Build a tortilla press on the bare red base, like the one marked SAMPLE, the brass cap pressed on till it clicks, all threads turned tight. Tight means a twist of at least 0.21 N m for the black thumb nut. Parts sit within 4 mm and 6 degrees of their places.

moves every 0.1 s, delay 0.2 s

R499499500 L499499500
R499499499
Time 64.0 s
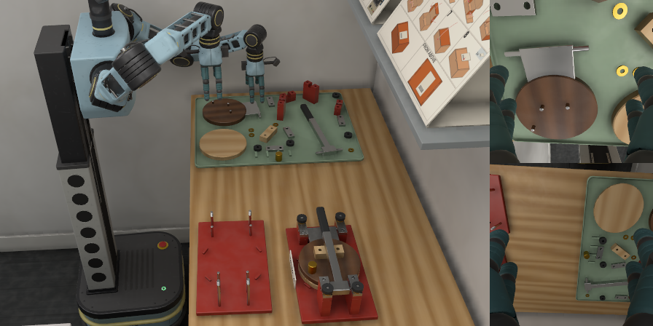C539 R476728632500600500487500599112t519434631i519566631m481566631r481434631e435677567 L509789722500600500513500401112t519566631i519434631m481434631r481566631e441761745

R500499495500502500500
R502498488501505500500
R505497478502509500500e489504489
R507496468503513500500e484506484
R507496459504516501500e479509480
R506498452505518502500e477515476
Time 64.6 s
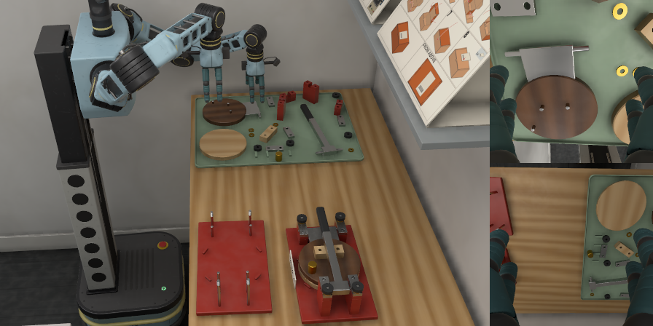C539 R477728627500600502494498600112t519434631i519566631m481566631r481434631e431678563 L509789722500600500513500401112t519566631i519434631m481434631r481566631e441761745

R504501447507520503500e475521473
R501507444510521505500e474529471
R497514446512521507500e474536471
R494522451515519509500e478543473
R493528461518517511500e484550476
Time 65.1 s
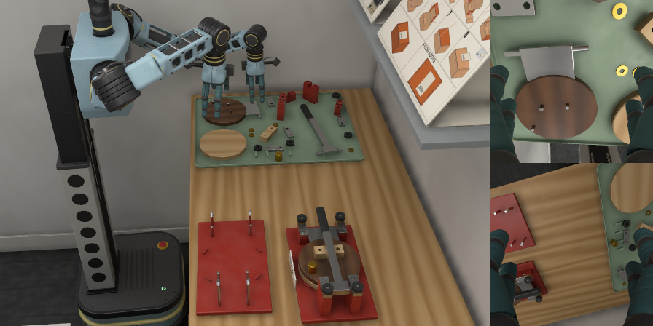C539 R480729605497599515523487596112t519434631i519566631m481566631r481434631e420690550 L509789722500600500513500401112t519566631i519434631m481434631r481566631e441761745

R495533474521513513500e493554481
R498536491524509514500e503559487
R503536508526505514500e514559494
R509533525526500513500e527564502
R513528540524495513500e538555510
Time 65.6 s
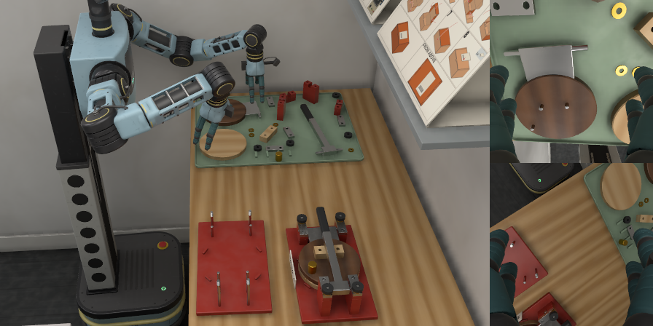C539 R479742592486587547547465581112t519434631i519566631m481566631r481434631e417714542 L509789722500600500513500401112t519566631i519434631m481434631r481566631e441761745

R515521555520489513500e549544519
R514514565515484512500e557530527
R512508571509481510500e563517535
R508504572502480508500e561502539
R504501568496480506500e559487543
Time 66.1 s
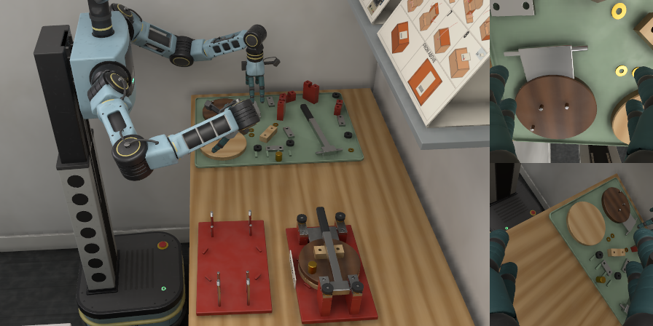C539 R484752613462563568547450573112t519434631i519566631m481566631r481434631e438733551 L509789722500600500513500401112t519566631i519434631m481434631r481566631e441761745

R501499561490481504500e553475545
R500498552485483501500e545466545
R500497542482486498500e537461544 Le501499499
R501496532480489495500e528457542 L498500501
R503496522480491494500e520458539
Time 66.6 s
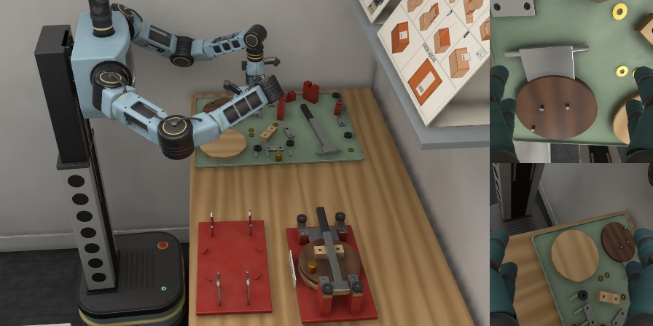C539 R486752640439565545526463589112t519434631i519566631m481566631r481434631e460723570 L509789722500600500513500401112t519566631i519434631m481434631r481566631e441761745

R505495514480494493500e513460535
R506494507481496492500e508463531
R507493503484498492500e504468526
R506493501487499493500e501473521
R505495499490500495500e500481516
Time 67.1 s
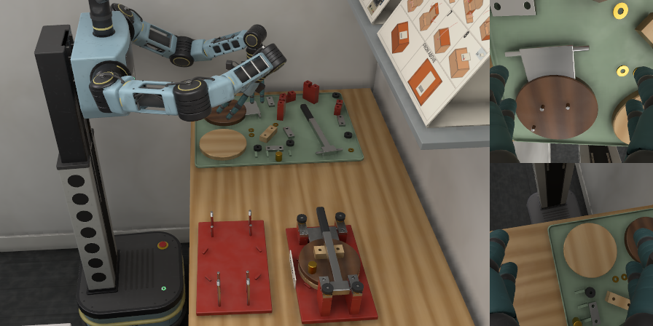C539 R488751647442580516513489599112t519434631i519566631m481566631r481434631e466705585 L509789722500600500513500401112t519566631i519434631m481434631r481566631e441761745

R503496499494500496500e500487511
R501498499497500498500e500495506
hold
hold
hold
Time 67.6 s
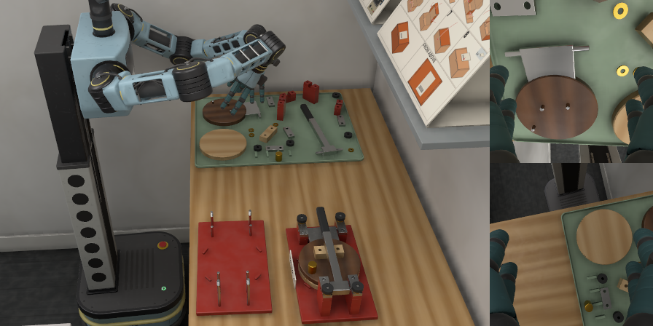C539 R490749647447584507512500599112t519434631i519566631m481566631r481434631e465700588 L509789722500600500513500401112t519566631i519434631m481434631r481566631e441761745

hold
hold
R498499500
R497499500
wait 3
R506515497t500504500i500496500m500496500r500504500
R514531493t500505500i500495500m500495500r500505500
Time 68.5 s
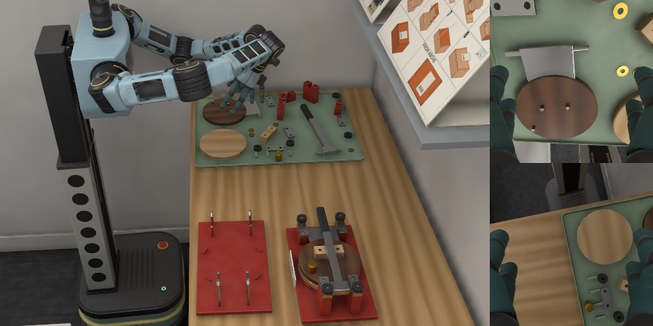C539 R490749647447585507512500599112t519434631i519566631m481566631r481434631e465700588 L509789722500600500513500401112t519566631i519434631m481434631r481566631e441761745

R522547488t500505500
R526555486t500504500i500496500m500496500r500504500
R528560485t500504500i500496500m500496500r500504500
R527560485t500504500i500496500m500496500r500504500
R524554487499500498500t500506501i500491502m500491502r500509502
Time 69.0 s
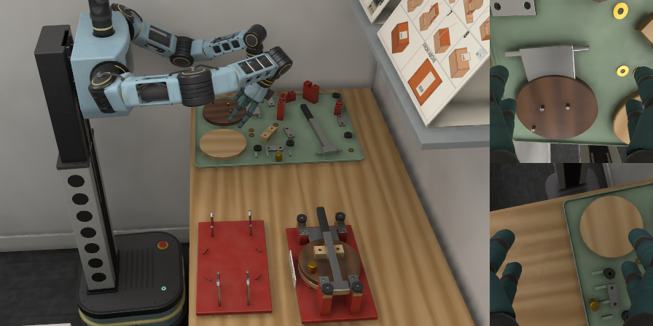C539 R498766643446584507512500599103t519441631i519560631m481560631r481440631e469710592 L509789722500600500513500401112t519566631i519434631m481434631r481566631e441761745

R520545489t500501500i500498500m500498500r500502500
R512528493t500506501i500491501m500491501r500509501
R505513497t500498499i500503499m500503499r500497499
Ri500503499m500503499r500497499
hold
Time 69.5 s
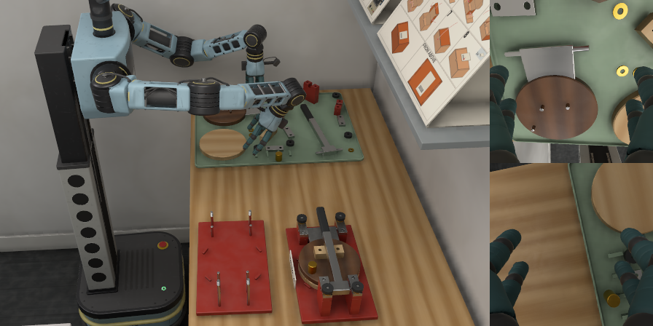C539 R508785638447584506513500599088t519447632i519552632m481552632r481448632e471720599 L509789722500600500513500401112t519566631i519434631m481434631r481566631e441762745

hold
L499499500
L499498499500502499500
L500496496501506498500
L501493493501512497500
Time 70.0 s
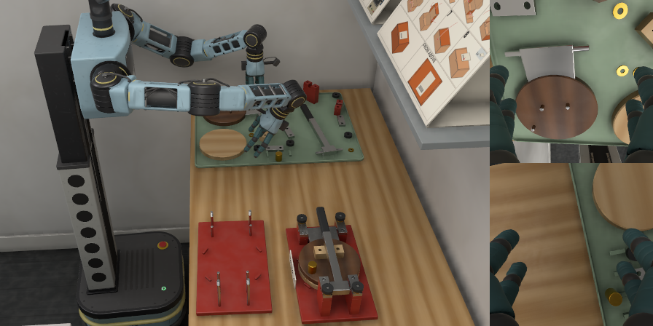C539 R508786638448585506512500599096t519444631i519556631m481556631r481444631e471720599 L509789722500600500513500401112t519566631i519434631m481434631r481566631e441761745

L503489488502519496500
L504485483503526495500
L504482478505534493500
L504478474507541492500
L502476470509548491500
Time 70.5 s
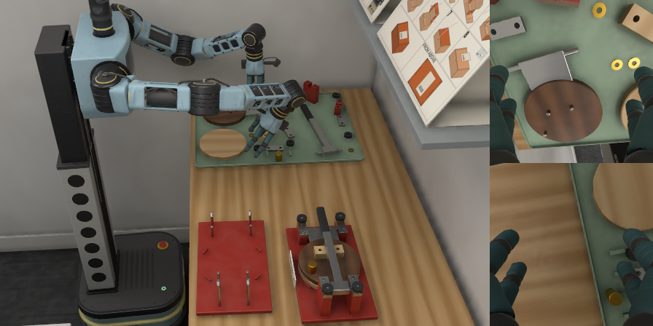C539 R508786638448585506512500599096t519444631i519556631m481556631r481444631e471720599 L511784716507600503481504402112t519566631i519434631m481434631r481566631e442759744

L501474465512554491500
L498473461515560491500e509487493
L495472458518566491500e510486492
L491473455522570492500e510485492
L487475454526573492500e511482492
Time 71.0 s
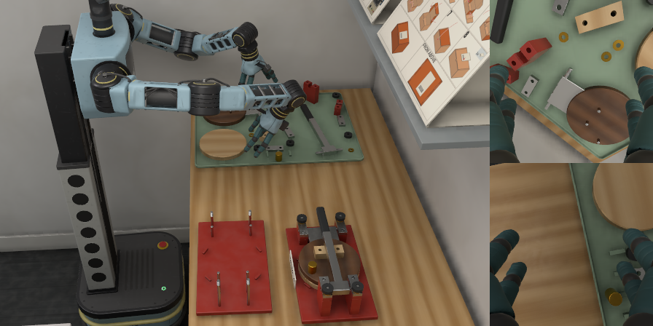C539 R508786638448585506512500599096t519444631i519556631m481556631r481444631e471720599 L512773701526596509417527452112t519566631i519434631m481434631r481566631e446754742

L482478453530576493500e510481493
L477481453535579493500e510480494
L473486455539580494500e510479494
L469491457543580495500e509479494
R498499500 L465497461546579495500e508479494
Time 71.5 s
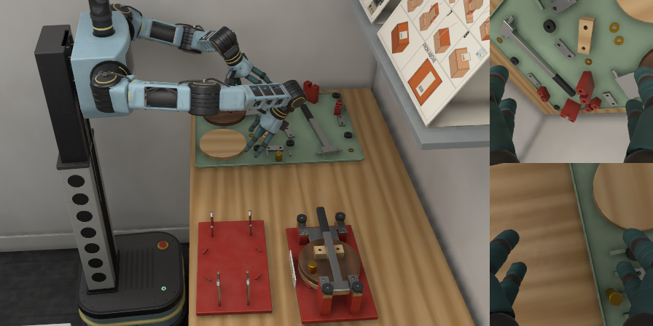C539 R508786638447585506512500599096t519444631i519556631m481556631r481444631e471720599 L505764680549587509434529569112t519566631i519434631m481434631r481566631e451745740

L462502466549579496500e507479494
L460507471552577496500e506480495
L460512478553574497500e506478495
L460516484554571497500e505479495
L461519491554568498500e504480496
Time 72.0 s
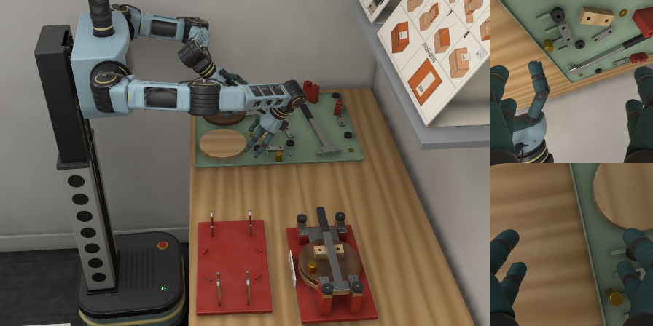C539 R508786638448585506512500599096t519444631i519556631m481556631r481444631e471720599 L489765664563577504543461581112t519566631i519434631m481434631r481566631e454736737

L462521496554565498500e503482495
L464522502552561499500e503480498
L466523507550557500500e502482498
L469522512548552500500e501483497
L473521514544547500500e501485498
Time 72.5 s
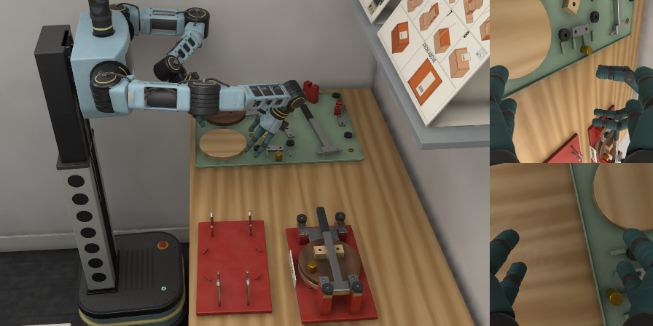C539 R508786638448585506512500599096t519444631i519556631m481556631r481444631e471720599 L473774662568574500570436468112t519566631i519434631m481434631r481566631e456727735

L476519516540542501500e501485500
L479517516536537502500e500487498
L482514516531531502500e500488499
L485512515526526502500e500491501
L488509513521521501500e500494502
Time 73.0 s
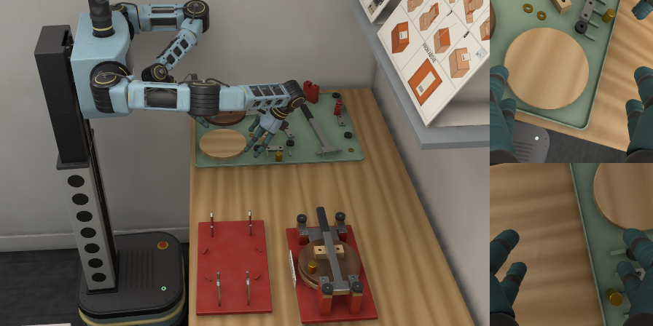C539 R508786638448585506512500599096t519444631i519556631m481556631r481444631e471720599 L463783669568574502527477407112t519566631i519434631m481434631r481566631e456720734

L491507510516515501500
L494504507510509501500
L497502504505505501500
hold
hold
